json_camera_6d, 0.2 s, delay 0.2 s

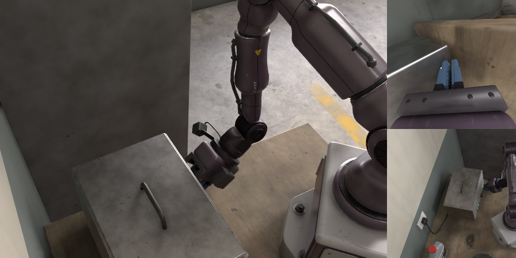R -13 123 856, -68 70 21, 54 30 79, 6. Camera 744, 3 -68 -73
{"arm": {"position": [-0.013, 0.123, 0.856], "rotation": [-0.489, -0.648, 0.583, 0.542, 0.298, 0.786], "gripper": 0.006}}

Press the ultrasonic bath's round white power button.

{"arm": {"position": [0.044, 0.068, 0.842], "rotation": [-0.487, -0.650, 0.584, 0.543, 0.299, 0.785], "gripper": 0.076}}
